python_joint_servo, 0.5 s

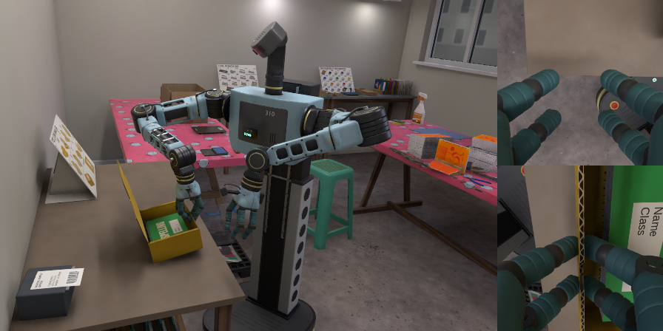R joints 75 45 -96 118 80 -78 109, 355 -113 88, -12 7 -99, 81 -57 -14, 0, tips 18 -6 130, 19 7 130, -19 7 131, -19 -6 131. L joints 115 46 -126 122 -94 54 -51, 441 136 160, 21 -15 -97, -57 -82 0, 30, tips 19 23 131, 19 -23 131, -19 -24 131, -19 23 131. Torso joints 693. Base. Camera 1297 702 729, -80 -50 -34, -55 83 6
right.servo_j([1.315, 0.792, -1.677, 2.067, 1.405, -1.366, 1.900])
right.gripper.move(0.000)
right.move_thumb(0.018, -0.006, 0.130)
right.move_index(0.019, 0.007, 0.130)
right.move_middle(-0.019, 0.007, 0.131)
right.move_ring(-0.019, -0.006, 0.131)
left.servo_j([2.005, 0.807, -2.201, 2.123, -1.648, 0.950, -0.888])
left.gripper.move(0.030)
left.move_thumb(0.019, 0.023, 0.131)
left.move_index(0.019, -0.023, 0.131)
left.move_middle(-0.019, -0.024, 0.131)
left.move_ring(-0.019, 0.023, 0.131)
torso.move(0.693)
base.move(0.000, 0.000, 0.000)

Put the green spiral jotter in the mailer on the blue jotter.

right.servo_j([1.299, 0.784, -1.728, 2.018, 1.245, -1.343, 1.902])
right.move_thumb(0.018, 0.009, 0.122)
right.move_index(0.019, -0.020, 0.113)
right.move_middle(-0.019, -0.021, 0.112)
right.move_ring(-0.019, 0.020, 0.115)
left.servo_j([2.005, 0.808, -2.201, 2.124, -1.649, 0.950, -0.887])
left.move_index(0.019, -0.023, 0.132)
